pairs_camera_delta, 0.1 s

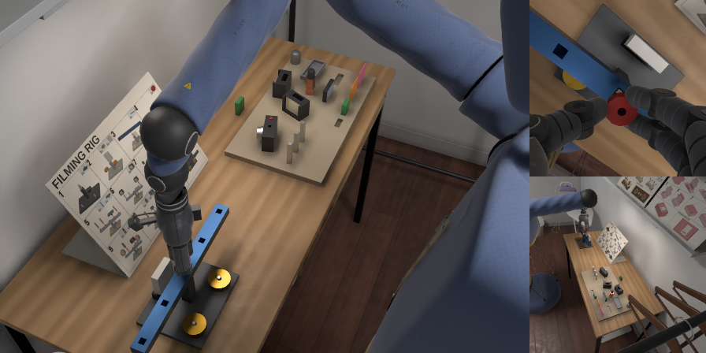R -171 169 1188, -1 68 73, -22 -71 66, 16, tips 0 -20 175, 15 16 176, -15 21 178. Base. Camera 1156, 0 -68 -73

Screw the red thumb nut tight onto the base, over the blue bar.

position x=+0 y=+5 z=+3 grip=-15 thumb thumb_x=+0 thumb_y=+15 thumb_z=-6 index index_x=+0 index_y=-6 index_z=-2 middle middle_x=+0 middle_y=-16 middle_z=-6 | base forward=+0 left=+0 turn_left=+0.0
